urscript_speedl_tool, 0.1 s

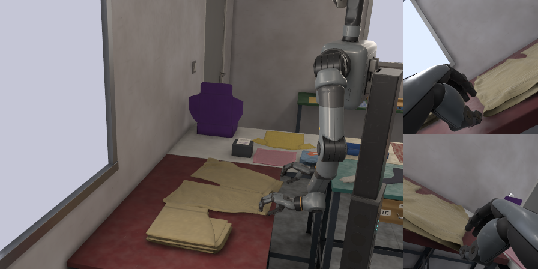R 467 873 1938, -58 77 27, -60 -63 48, 28, tips 17 24 124, 26 69 124, 6 69 125, -15 69 121. L 312 873 1596, -59 76 26, 75 64 -16, 28, tips 17 -24 124, 26 -69 125, 6 -69 124, -15 -69 121. Base. Camera 911, 1 32 95, 100 -3 0

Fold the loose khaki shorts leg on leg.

speedl(in_tool([-0.011, 0.098, -0.140, 0.00, 0.00, 0.00]), a=5) # right
rq_move(180) # right
set_thumb([0.000, 0.000, 0.000]) # right
set_index([0.000, 0.000, 0.000]) # right
set_middle([0.000, 0.000, 0.000]) # right
set_ring([0.000, 0.000, 0.000]) # right
speedl(in_tool([-0.022, -0.104, -0.140, 0.00, 0.00, 0.00]), a=5) # left
rq_move(179) # left
set_thumb([0.000, 0.000, 0.000]) # left
set_index([0.000, 0.000, 0.000]) # left
set_middle([0.000, 0.000, 0.000]) # left
set_ring([0.000, 0.000, 0.000]) # left
set_base([0.000, 0.000, 0.00])
